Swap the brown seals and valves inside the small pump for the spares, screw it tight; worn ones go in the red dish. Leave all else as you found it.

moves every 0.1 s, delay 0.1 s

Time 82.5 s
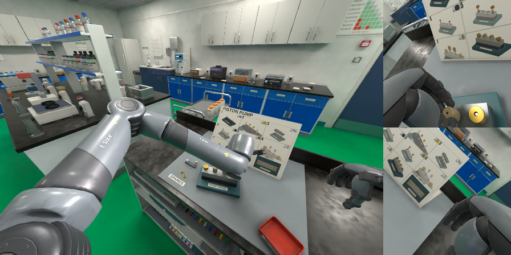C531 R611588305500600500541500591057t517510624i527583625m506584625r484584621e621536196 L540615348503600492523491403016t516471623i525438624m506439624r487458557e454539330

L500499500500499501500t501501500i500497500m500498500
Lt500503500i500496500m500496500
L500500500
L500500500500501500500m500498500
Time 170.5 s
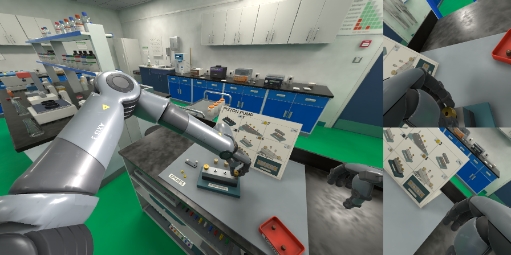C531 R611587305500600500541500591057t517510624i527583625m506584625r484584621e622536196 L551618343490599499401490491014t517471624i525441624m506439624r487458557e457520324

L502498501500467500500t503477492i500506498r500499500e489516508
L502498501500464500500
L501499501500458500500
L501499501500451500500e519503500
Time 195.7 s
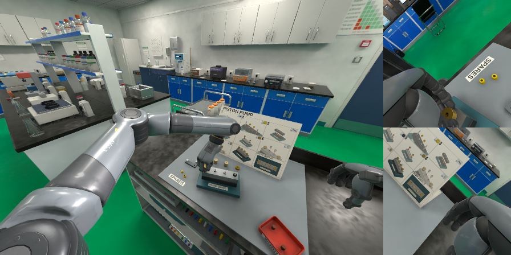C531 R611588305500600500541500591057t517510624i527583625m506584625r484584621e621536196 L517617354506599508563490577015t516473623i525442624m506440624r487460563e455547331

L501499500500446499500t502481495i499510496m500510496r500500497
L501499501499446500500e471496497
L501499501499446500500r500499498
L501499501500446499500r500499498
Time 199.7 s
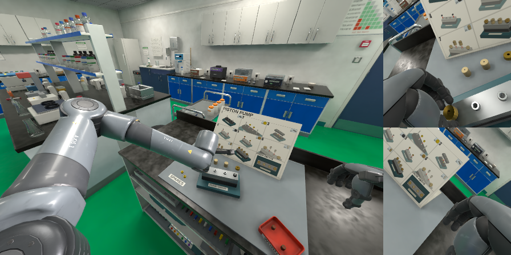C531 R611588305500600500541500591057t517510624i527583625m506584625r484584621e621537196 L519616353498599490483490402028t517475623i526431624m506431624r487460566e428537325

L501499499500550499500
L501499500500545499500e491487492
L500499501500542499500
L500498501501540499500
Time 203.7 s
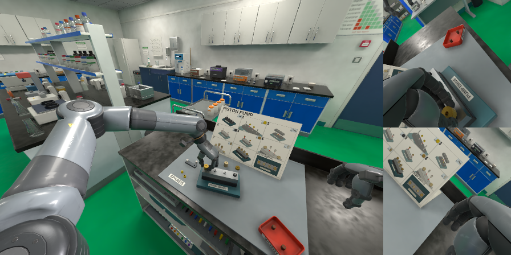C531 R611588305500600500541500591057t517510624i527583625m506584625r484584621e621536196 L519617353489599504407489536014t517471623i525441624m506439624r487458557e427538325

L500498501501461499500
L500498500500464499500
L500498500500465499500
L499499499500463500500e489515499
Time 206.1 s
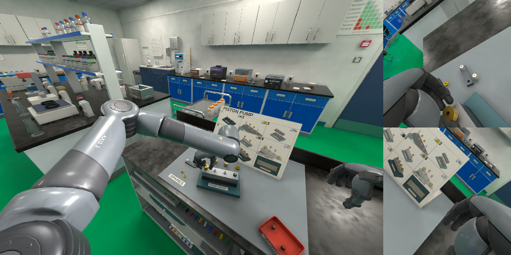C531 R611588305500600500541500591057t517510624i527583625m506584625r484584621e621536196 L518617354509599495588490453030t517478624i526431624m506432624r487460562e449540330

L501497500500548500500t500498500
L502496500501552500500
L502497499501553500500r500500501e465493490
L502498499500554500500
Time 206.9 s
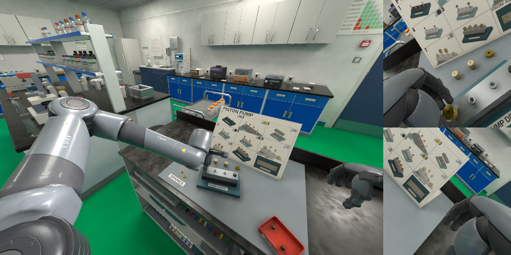C531 R611588305500600500541500591057t517510624i527583625m506584625r484584621e621536196 L519616353495599491459489409028t517476623i526431624m506431624r487460567e424535323

L501498500500544499500e492490493
L501498500500540499500
L500498501501538499500
L499499501501537500500
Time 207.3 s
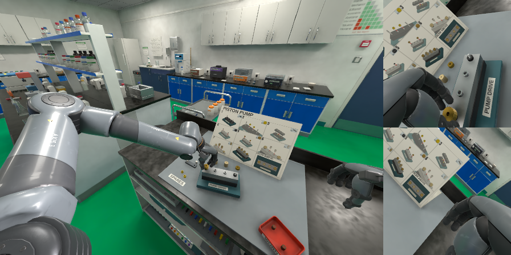C531 R611588305500600500541500591057t517510624i527583625m506584625r484584621e621536196 L519615353490599495411489457028t517476623i526431624m506431624r487460567e420532320

L499500501501538499500e503515506
L499501499500540498500e501531509
L497501499499543498500e506536511
L496501500499547497500
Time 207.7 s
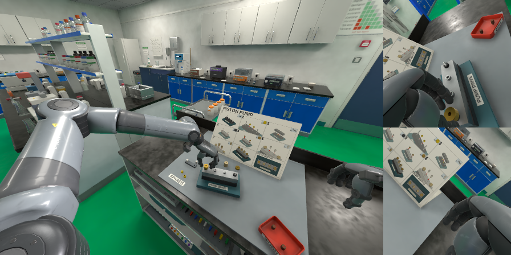C531 R611588305500600500541500591057t517510624i527583625m506584625r484584621e621536196 L519615353491600502401491513028t517476623i526431624m506431624r487460567e421538322

L498502500498551497500t500499500i500501500m500501500
L499503500497553497500t500496500i500504500m500505500
L499504500497553498500i500504500e544516514
L498503500498546499500t500496500i500504500m500505500e541509511
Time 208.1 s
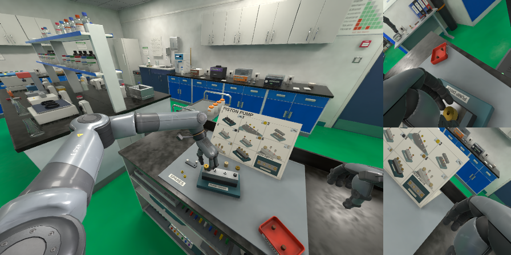C531 R611588305500600500541500591057t517510624i527583625m506584625r484584621e621536196 L518616354499600502436498577026t517474623i525433625m506433624r487460567e432550328

L499500500500536501500t500497500i500504500m500505500
L499500500501521502500t500501500i500504500m500502500
L499500500501508501500i500505500m500499500
L499500500500502501500i500505500
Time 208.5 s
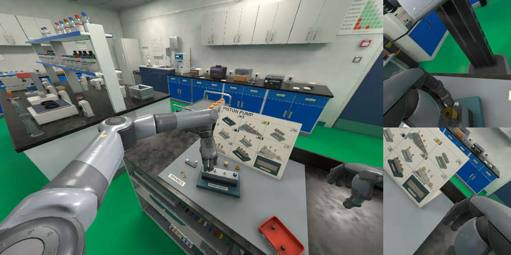C531 R611588305500600500541500591057t517510624i527583625m506584625r484584621e621536196 L517616354501600500484500599018t517472624i525438625m506437625r487460567e445553331

Li500505500
Lt500498500i500501500m500502500
L500500500500499500500t501493499i500503499m500504499r500500498
L500500500500488500500t501491498i500503498m500505498r500500497
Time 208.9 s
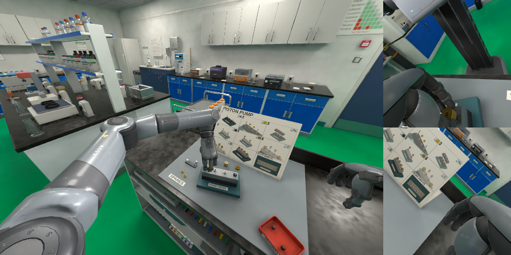C531 R611587305500600500541500591057t517510624i527583625m506584625r484584621e621536196 L517616354500600500486500599018t517473623i525441625m506436625r487460567e446553331

L501500500500474500500t501491498i500504498r500500497
L501499500500460500500t501490497i500505498m500505498r500500497e466491493
L501499500500451500500t501488497i499507498m500506498r500500497
L501499500501447499500t501487496m500507497r500500497
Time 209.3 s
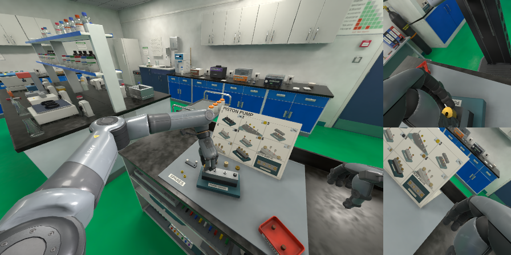C531 R611588305500600500541500591057t517510624i527583625m506584625r484584621e621536196 L518616353499600500452500588015t517470623i525441624m506438624r487460563e437552329

L501499501501447499500t501486496i499509497m500508497r500500497e460482483
L501499502500452499500t501485495m500509496
L501499502500459499500r500499497e479478486
L500499502501462499500
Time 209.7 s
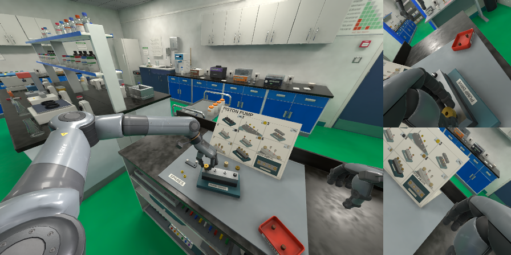C531 R611588305500600500541500591057t517510624i527583625m506584625r484584621e621537196 L519616353499600500404499530014t517470623i525441625m506438624r487460559e420545323

L500499502501465499500
L500499501500467499500r500499499
L500500500500468500500e492508496
L499501500500465501500
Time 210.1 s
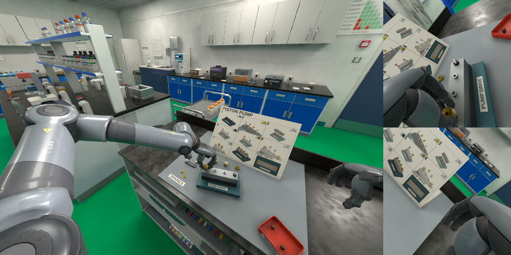C531 R611588305500600500541500591057t517510624i527583625m506584625r484584621e621537196 L519617353500600500403500476014t517470623i525441625m506438624r487458557e415539319

L499501500500461500500
L498501500500457500500
L498501500500451501500
L498502500500447501500
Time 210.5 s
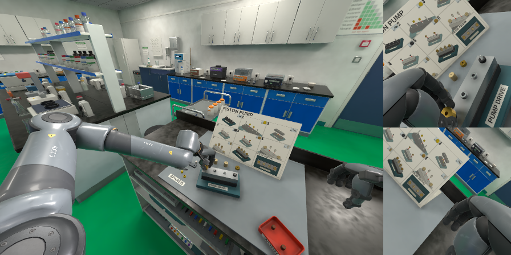C531 R611588305500600500541500591057t517510624i527583625m506584625r484584621e621536196 L519616353500600500432500426014t517469622i525441625m506437624r487458557e414545319

L497502500500446501500e537513519
L496502500500445501500
L495502500500446501500e543510516
L495502499499446501500e545509514
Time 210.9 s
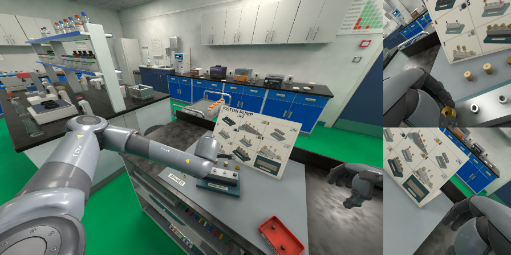C531 R611587305500600500541500591057t517510624i527583625m506584625r484584621e621536196 L519615354501600500506500400014t517469623i525440625m506437624r487458557e428550327

Re500499500 L496501499498446502500e546497509
L496500498498448502500e545479505
R499499499e500501500 L496498498499457502500e537472501
L497497497499468501500e526476499
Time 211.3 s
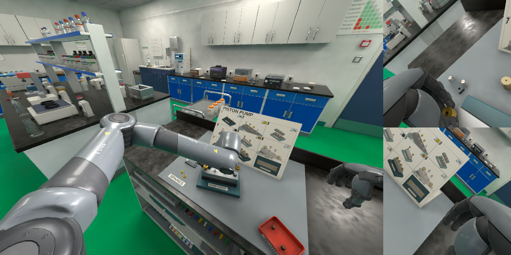C531 R611587305500600500541500591057t517510624i527583625m506584625r484584621e621536196 L518615355501600501576499435014t518470623i525441624m506439624r487458557e447548331

L497497497499482501500
hold
Lt499484496m500507498r500499500
hold
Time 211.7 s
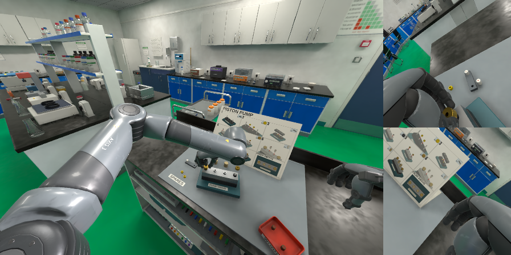C531 R611588305500600500541500591057t517510624i527583625m506584625r484584621e621537196 L518616355501600501592500460014t518471623i525442624m506439624r487458557e454543330

hold
L499500499e503494499
L500498499e504489498
L501491499499502500500e503484497
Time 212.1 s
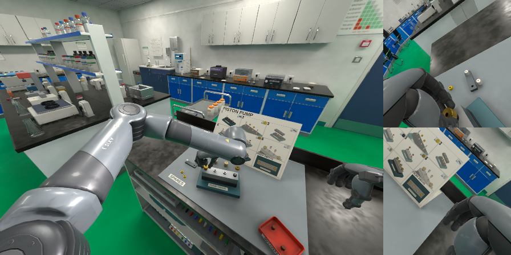C531 R611588305500600500541500591057t517510624i527583625m506584625r484584621e621536196 L518615355500600501592500460014t517471623i524442624m506439625r486457557e455542330

L501485501500506500500e502479496
L502484507500517500500e495477495
L503487517500530500500t501490497i500504498m500505497e488484496
L506496534500541500500e481497499
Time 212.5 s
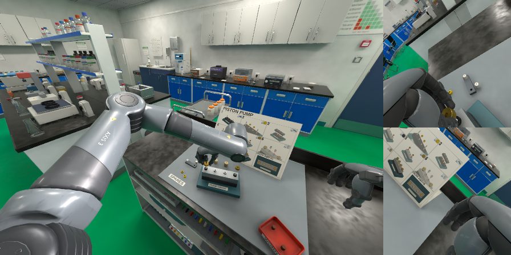C531 R611588305500600500541500591057t517510624i527583625m506584625r484584621e621536196 L519611356500600501586500449014t516470623i524442624m506438625r486457557e455534329

L508507547500547500500t501488496i500505498m500507496e477508501
L508520553501550500500t502486496i500507498e478515502
L508530550501550500500t502484496m500508497e480518502
L506540539501550500500e482522502
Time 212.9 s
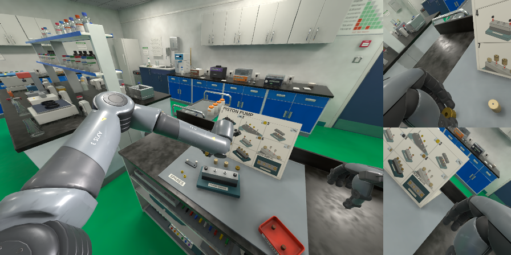C531 R611588305500600500541500591057t517510624i527583625m506584625r484584621e621536196 L523613374500600499536500407014t516470623i525442624m506438624r486457557e447535329

L503545528502548499500e482523501
L501540516502541499500t502485495i499508497e486518500
L499531507501532499500
L499521502500519499500
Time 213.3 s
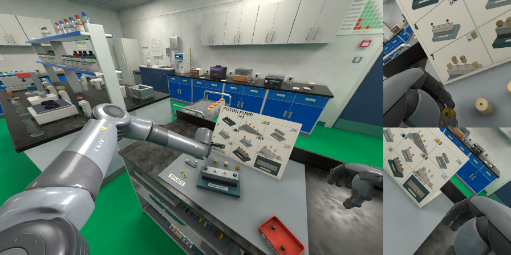C531 R611588305500600500541500591057t517510624i527583625m506584625r484584621e621536196 L525631387499600500468500405014t516470623i525441624m506438624r486457557e441544329

L500513500500507499500t501489497i500506498m500506497
L501507500t500497499i500502499m500502499
L500503500t500501500i500499500m500499500
L499500501500500500500t500501500i500498500m500498500
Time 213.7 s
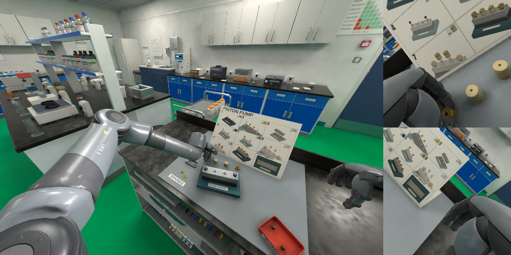C531 R611588305500600500541500591057t517510624i527583625m506584625r484584621e621536196 L525637387500600500451500413014t516470623i525441624m506438624r486457557e440548330

L499500500t500501500i500498500m500498500
L500500500t500502500i500498500m500498500
Lt500505500i501492500m500495500r500501502
Lt501504500i501492500r500501505
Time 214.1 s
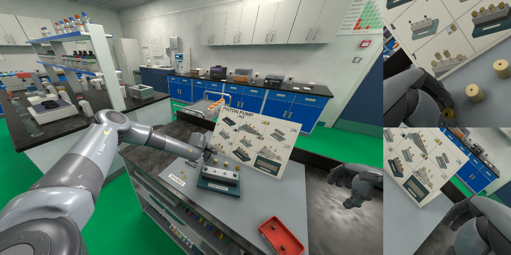C531 R611588305500600500541500591057t517510624i527583625m506584625r484584621e621536196 L525638387500600500451500413019t516472623i525439624m506435624r486457557e440548330

R498500501 L500497500r500501505
R491501505 L500489500i500497500r500501505
R482502509 L499477499r500501505
R472504516500499500500 L497462497500499500500r500501504
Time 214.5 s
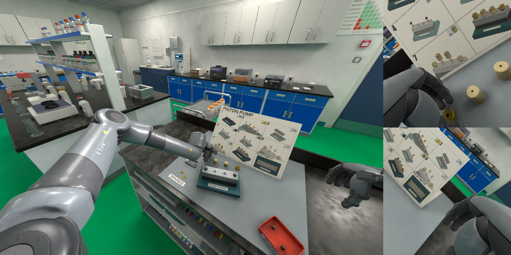C531 R609588306500600500541500591057t517510624i527583625m506584625r484584621e622538198 L525636387500600500451500413029t517476623i526431624m506430624r487458562e439547330

R463506521500498500500 L491452494500498499500e484470491
R455508524 L482448490500497499500
R452508526500498500500 L471451485499496500500
R450508527 L463457480499496500500
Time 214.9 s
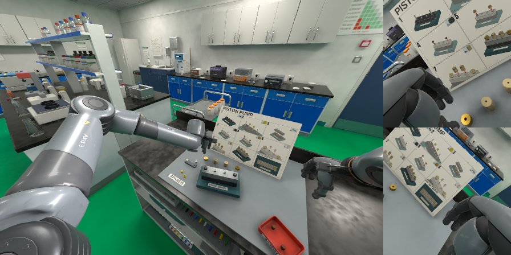C531 R594590315500600500539500592057t517510624i527583625m506584625r484584621e625547213 L521616385501600501454501411030t517476623i526430624m506430624r487459566e431535326

R450508527 L456465476499496500500
R451510526501498499500 L452472473499496501500
R452511526 L450479472499496501500
R452511526500498500500 L449486472499496500500
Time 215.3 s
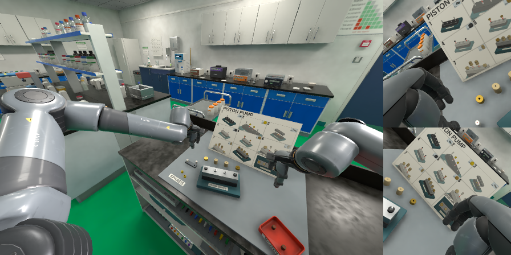C531 R573594327500600500537500593057t517510624i527583625m506584625r484584621e622555237 L503600376501600501460501409030t517476623i526430624m506430624r487459566e412528313

R452512526 L452492474499496500500
R453514525500499500500 L462498480499496501500
R455516525501498500500 L473502485499496501500
R459518523 L483505490
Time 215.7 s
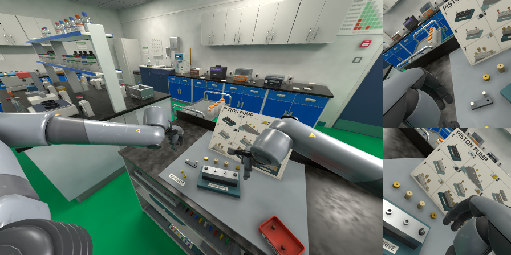C531 R552600338501600499535500594057t517510624i527583625m506584625r484584621e612559258 L483596365501600501465501406030t517476623i526430624m506430624r487459566e396530296

R466519519 L490506495
R475518514500499500500 L496503498500499500500
R485516509 L499501499
R494513503501499501500
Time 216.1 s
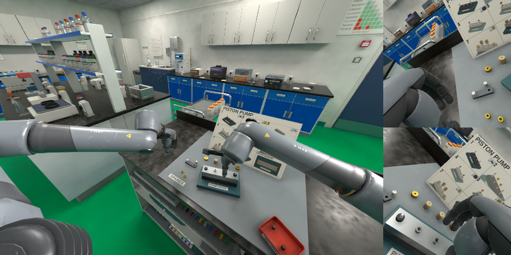C531 R537607346501600500534500594057t517510624i527583625m506584625r484584621e600562270 L478597363500600500467500405030t517476623i526430624m506430624r487459566e392531291

R499510500
hold
R500501500
hold
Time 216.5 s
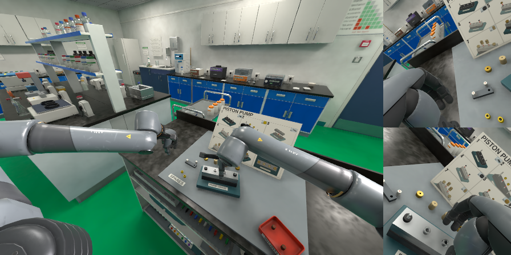C531 R534612348500600500532500595057t517510624i527583625m506584625r484584621e598564271 L478598363500600500468501405030t517476623i526430624m506430624r487459566e392532291

hold
Lt500500501i500499501
Lt500506502i501493502m500506497
Lt500517502i502481502m500517484
Lt500528500i503472500m500525465
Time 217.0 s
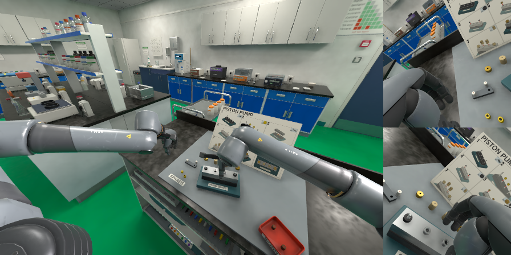C531 R535612348500600500532500595057t517510624i527583625m506584625r484584621e598564270 L478598363500600500468501405032t517478624i526428625m506432624r487459566e392532291

Lt500529497i502474497m500516462
Lt500520496m500507471
Lm500501486
Lm500501494
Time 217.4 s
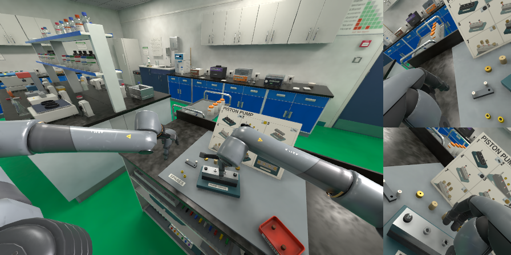C531 R535612348500600500532500595057t517510624i527583625m506584625r484584621e598564270 L478598363500600500468501405066t517509623i529399625m506455582r487459566e392532291

Lm500500497
hold
R499501501500498500500 Lt500488502i499503500
R499502503500496500500 Lt500483501i499509500
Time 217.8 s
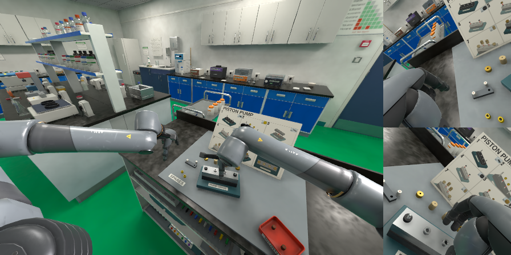C531 R535612348500600500532500595057t517510624i527583625m506584625r484584621e598564270 L478598363500600500468501405068t517512622i528400625m506456575r487459566e392532291

R498504504499496500500 Lt500484496i499509499
R498506505 Lt501487490
R497508505 Lt501488485i500506492
R498510505 Lt500489489i499510486
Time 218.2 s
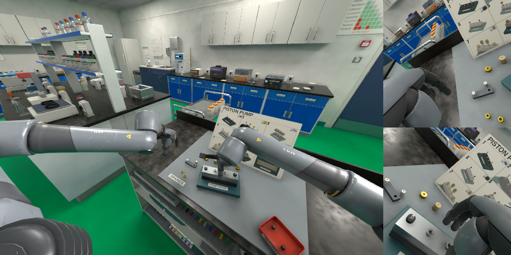C531 R534614350500600499528501596057t517510624i527583625m506584625r484584621e597565271 L478598363500600500468501405041t517491616i527411625m506456575r487459566e392532291

R498512504 Lt500490494i500511486
R497512504 Lt500490498i500510491
R498512504 Lt500495500i499510497
R499512502e498509499 Lt500497500i500507499
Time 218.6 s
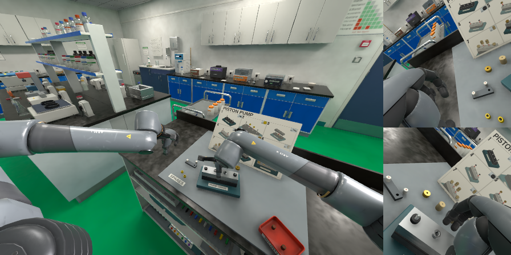C531 R533620352500600499528501596057t517510624i527583625m506584625r484584621e595567272 L478598363500600500468501405021t518478608i526426609m506456575r487459566e392532291

R500511500 Li500505500
R500509499 Li500504500
R501507500 Lt500499500
R500504500 Lt500498500
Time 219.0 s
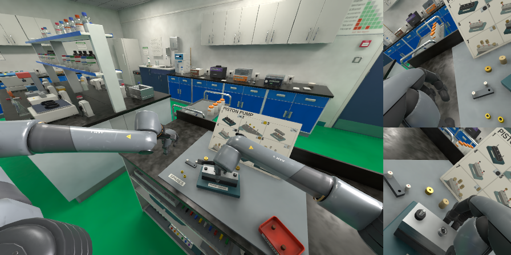C531 R532624352500600499528501596057t517510624i527583625m506584625r484584621e595570272 L478598363500600500468501405015t518476608i526433609m506456575r487459566e392532291

R500502500 Lt500499499i500503499
Lt500491497i499510496m500500498r500500498
Lt500500499i500501500m500501500r500500501
Rt500503500i500497500m500497500r500497500 Lt499500501i500497501m500500501
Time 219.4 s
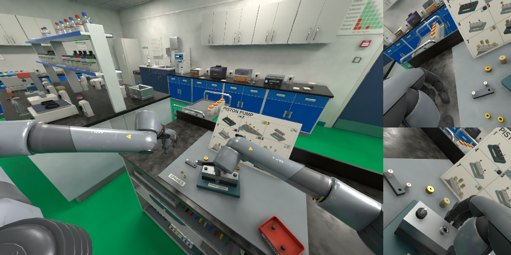C531 R533625353500600499528501596057t517510624i527583625m506584625r484584621e595571272 L478598363500600500468501405007t518471606i525440607m506456574r487459565e392532291

Rt500505500i500495500m500495500r500495500 Lm500500501
Rm500495500r500495500 Lt500501501
Rt500504500i500495500m500495500r500495500
Rt500504500i500495500m500495500r500495500
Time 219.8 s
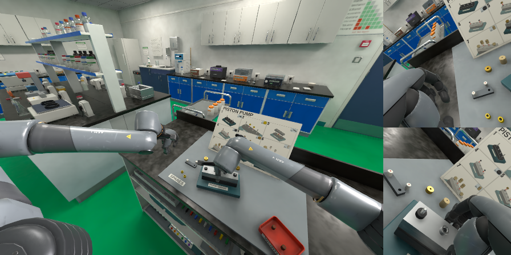C531 R533625353500600499528501596048t517514624i526579625m506579625r485579621e595571272 L478598363500600500468501405011t517473608i526435609m506456575r487459567e392532291

Rt500504500i500495500m500495500r500495500
Rt500504500i500495500m500495500r500495500
Rt500504500i500495500m500495500r500495500
Rt500509498i500495499m500497499r500498500
Rt502531491i499484496m500492497r500495499
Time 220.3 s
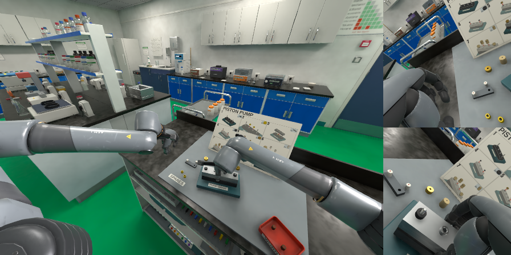C531 R533625353500600499528500596039t517518624i526573625m506573625r485573621e595571272 L478598363500600500468500405011t517473608i526435609m506456575r487459567e392532291

Rt505548479i498474491m500486495r501492498
Rt507552474i498470489m500484494r501491498
Rt507553474i497468488m500481494
hold
R500499500500500500500
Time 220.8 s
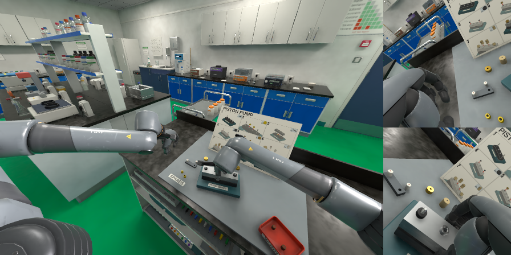C531 R533625353500600500528500596035t516521623i526572624m506573624r485573621e595571272 L478598363500600500468501405011t517473608i526435609m506456575r487459567e392532291

Rt508552473
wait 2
R500498499
R500496499
R500494499
R500492499
R500491499
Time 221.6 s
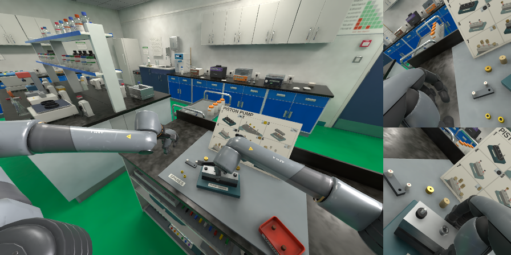C531 R533625352500600499528501596035t517521623i526572625m506573625r485573621e595570271 L478598362500600500468500405011t517473608i526435609m506456575r487459567e392531291

R500490499
hold
hold
hold
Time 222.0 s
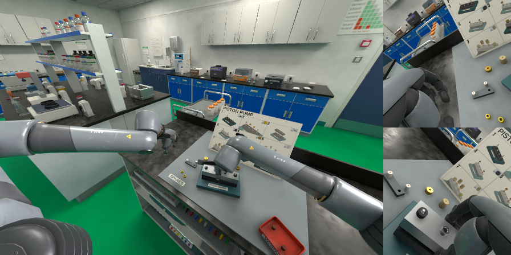C531 R533624352500600499528501596035t517521623i526572625m506573625r485573621e595570271 L478598362500600500468500405011t517473608i526435609m506456575r487459567e392531291

R500497500
R500500500
R500501499t508553473m500482493r501490497
R500502499 L500500500
